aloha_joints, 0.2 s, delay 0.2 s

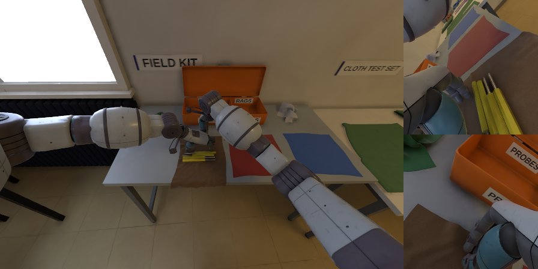R joints 71 16 -47 81 35 -95 41, 776 -12 844, -39 1 -92, 92 1 -39, 5, tips 22 45 153, 30 71 155, 6 71 155. L joints 99 41 -101 103 72 -31 -19, 695 13 843, 27 0 -96, -15 99 -4, 104, tips 21 4 153, 30 -120 155, 6 -120 155. Torso joints 483. Base. Head 0 45. Camera 195 0 1449, 71 0 -71, 0 -100 0
[1.731, 0.715, -1.763, 1.800, 1.249, -0.546, -0.327, 0.87, 0.021, 0.004, 0.153, 0.030, -0.120, 0.155, 0.006, -0.120, 0.155, 1.235, 0.271, -0.819, 1.422, 0.610, -1.658, 0.720, 0.04, 0.022, 0.045, 0.153, 0.030, 0.071, 0.155, 0.006, 0.071, 0.155, 0.483, 0.000, 0.000, 0.000, 0.001, 0.786]

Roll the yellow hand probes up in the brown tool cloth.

[1.728, 0.721, -1.761, 1.815, 1.230, -0.550, -0.309, 0.87, 0.021, 0.004, 0.153, 0.030, -0.120, 0.155, 0.006, -0.120, 0.155, 1.234, 0.270, -0.821, 1.419, 0.609, -1.658, 0.719, 0.06, 0.022, 0.045, 0.153, 0.030, 0.075, 0.156, 0.006, 0.071, 0.155, 0.483, 0.000, 0.000, 0.000, 0.001, 0.786]
